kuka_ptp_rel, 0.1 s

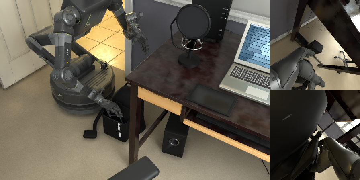R joints 54 38 -101 78 -54 -57 123, 482 -207 214, 41 -6 -91, 89 21 39, 44, tips 15 6 124, 15 86 125, 6 45 62, -16 115 109, -33 103 95. L joints 43 22 -29 143 -161 92 -55, 509 50 638, 35 -85 -39, -65 -52 56, 96, tips 15 12 123, 21 -106 124, 4 -106 125, -13 -107 122, -28 -104 102. Torso joints 16. Camera 1256 -1209 1506, -40 65 -64, 84 54 2

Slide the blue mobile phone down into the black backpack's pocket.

R: PTP_REL {A1 -0.33, A2 -0.67, A3 0.04, A4 -1.46, A5 -0.57, A6 0.29, A7 0.86}
R: GRIP(28.8)
R: SET_ring({ring_x 0.0, ring_y 2.4, ring_z 0.0})
R: SET_little({little_x -0.5, little_y 2.5, little_z -0.5})
